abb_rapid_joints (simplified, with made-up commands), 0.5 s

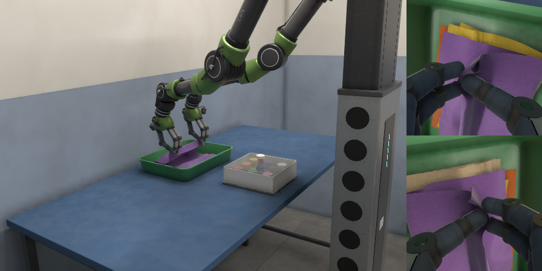R joints -13 29 47 -8 -54 -162, 604 -101 94, -30 -1 -95, -95 3 30, 0, tips 0 4 141, 12 16 145, -12 16 145. L joints -14 28 49 -10 -56 -157, 599 94 95, -30 -1 -95, 95 9 -30, 0, tips 0 -4 141, 12 -18 145, -12 -18 146. Torso joints 795. Base. Camera -417 1225 555, 58 -77 -26, -80 -59 -3
T_ROB_R: MoveAbsJ [-13.4,28.7,47.3,-8.3,-54.3,-161.6], v10, fine, tool0;
T_ROB_R: g_MoveTo 0.0;
T_ROB_R: Set_thumb [0.0,3.7,141.4];
T_ROB_R: Set_index [11.5,15.7,145.0];
T_ROB_R: Set_middle [-11.5,16.4,145.2];
T_ROB_L: MoveAbsJ [-14.2,27.7,49.0,-9.7,-55.7,-156.9], v10, fine, tool0;
T_ROB_L: g_MoveTo 0.0;
T_ROB_L: Set_thumb [0.0,-3.9,141.4];
T_ROB_L: Set_index [11.5,-18.0,145.2];
T_ROB_L: Set_middle [-11.5,-17.7,145.6];
Set_torso [795.4];
Set_base [0.0,0.0,0.0];

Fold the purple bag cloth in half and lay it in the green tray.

T_ROB_R: MoveAbsJ [-12.9,38.9,24.9,-6.2,-50.4,-162.9], v200, fine, tool0;
T_ROB_R: Set_thumb [0.0,18.4,132.2];
T_ROB_R: Set_index [11.5,2.5,139.5];
T_ROB_R: Set_middle [-11.5,2.2,139.9];
T_ROB_L: MoveAbsJ [-13.6,37.2,27.9,-6.6,-52.7,-158.2], v200, fine, tool0;
T_ROB_L: Set_thumb [0.0,-19.1,131.7];
T_ROB_L: Set_index [11.5,-3.1,139.6];
T_ROB_L: Set_middle [-11.5,-2.1,140.0];
Set_base [-0.1,-0.1,0.0];
